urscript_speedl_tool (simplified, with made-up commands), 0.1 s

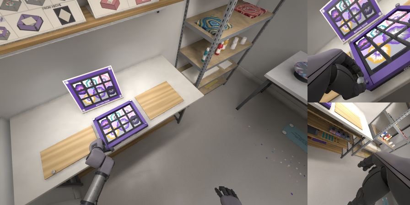R 323 774 -83, 16 99 -3, 3 3 100, 96, tips 15 -12 123, 26 105 124, 5 106 125, -16 106 122, -40 102 103. L -329 878 203, 2 100 1, 54 -1 -84, 12, tips 15 -34 124, 22 -63 126, 5 -60 124, -12 -43 56, -28 -40 51. Base. Camera 956, 0 85 53, 100 0 0

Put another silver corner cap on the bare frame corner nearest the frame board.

right: speedl(in_tool([0.000, 0.000, 0.000, 0.00, 0.00, 0.00]), a=5)
right: rq_move(0)
right: set_thumb([0.000, 0.000, 0.000])
right: set_index([0.000, 0.000, 0.000])
right: set_middle([0.000, 0.000, 0.000])
right: set_ring([0.000, 0.000, 0.000])
right: set_little([0.000, 0.000, 0.000])
left: speedl(in_tool([0.005, 0.003, 0.006, 0.00, 0.00, 0.00]), a=5)
left: rq_move(255)
left: set_thumb([0.000, 0.000, 0.000])
left: set_index([0.000, -0.012, 0.002])
left: set_middle([0.000, 0.000, 0.000])
left: set_ring([0.000, 0.000, 0.000])
left: set_little([0.000, 0.000, 0.000])
set_base([0.000, 0.000, 0.00])
